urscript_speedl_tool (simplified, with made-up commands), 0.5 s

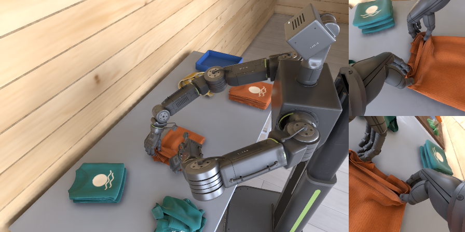R -131 949 770, 9 99 11, -60 14 -79, 17, tips 13 26 104, 17 55 105, 3 56 105, -11 55 103, -24 56 92. L -20 944 696, 25 87 43, 92 -36 17, 16, tips 12 -26 104, 17 -54 105, 3 -56 105, -11 -57 104, -25 -57 92. Base. Camera 981, -3 68 73, 100 5 0

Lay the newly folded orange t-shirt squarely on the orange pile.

right: speedl(in_tool([0.003, 0.010, -0.003, -0.04, 0.00, 0.00]), a=5)
right: rq_move(166)
right: set_thumb([0.000, 0.003, 0.000])
right: set_index([0.001, -0.003, 0.000])
right: set_middle([0.000, 0.000, 0.000])
right: set_ring([0.001, 0.004, -0.001])
right: set_little([0.001, 0.003, 0.000])
left: speedl(in_tool([-0.002, -0.006, -0.010, 0.00, 0.00, 0.00]), a=5)
left: rq_move(163)
left: set_thumb([0.000, -0.003, 0.000])
left: set_index([0.000, 0.002, 0.000])
left: set_middle([0.000, 0.000, 0.000])
left: set_ring([0.001, 0.000, -0.001])
left: set_little([0.001, -0.002, 0.001])
set_base([0.000, 0.000, 0.000])
